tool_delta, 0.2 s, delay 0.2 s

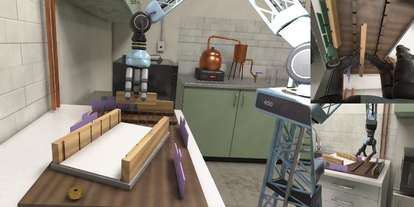R -66 210 935, -1 100 -6, 3 -6 -100, 5, tips 0 -16 175, 30 103 173, 0 12 177, -30 100 174. Camera 331, 2 26 96, 100 -6 0

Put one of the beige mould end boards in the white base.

R499501493500500500495t500522490i500496502m500466481r500497502
